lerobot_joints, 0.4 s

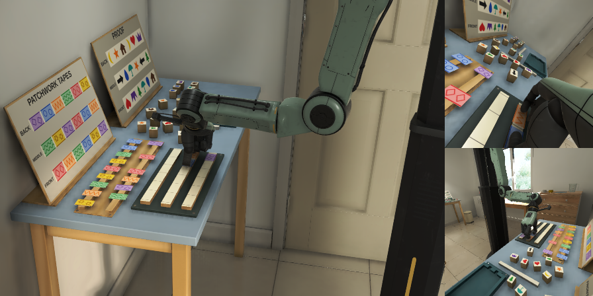R joints -6 3 85 -40 -80 88, 548 -82 816, 10 -3 -99, 24 -97 5, 27, tips 22 25 128, 22 88 130, 8 53 90, -13 48 79. Torso joints 772. Base. Camera -183 1212 1565, 40 -81 -43, -89 -45 3
{"j1.pos": -5.7, "j2.pos": 3.1, "j3.pos": 85.4, "j4.pos": -39.7, "j5.pos": -79.6, "j6.pos": 87.6, "grip.pos": 23, "thumb_x.pos": 22.1, "thumb_y.pos": 24.7, "thumb_z.pos": 127.6, "index_x.pos": 22.1, "index_y.pos": 88.2, "index_z.pos": 130.1, "middle_x.pos": 7.8, "middle_y.pos": 52.5, "middle_z.pos": 89.5, "ring_x.pos": -13.5, "ring_y.pos": 48.4, "ring_z.pos": 79.2, "t1.pos": 771.8, "forward.pos": 0.0, "left.pos": 0.0, "turn_left.pos": 0.0}

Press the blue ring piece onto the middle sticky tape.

{"j1.pos": -5.1, "j2.pos": 2.1, "j3.pos": 88.7, "j4.pos": -38.7, "j5.pos": -76.7, "j6.pos": 79.4, "grip.pos": 23, "thumb_x.pos": 22.0, "thumb_y.pos": 24.9, "thumb_z.pos": 129.9, "index_x.pos": 21.7, "index_y.pos": 87.4, "index_z.pos": 130.1, "middle_x.pos": 7.8, "middle_y.pos": 52.5, "middle_z.pos": 89.6, "ring_x.pos": -13.5, "ring_y.pos": 48.4, "ring_z.pos": 79.4, "t1.pos": 771.5, "forward.pos": 0.0, "left.pos": 0.0, "turn_left.pos": 0.0}
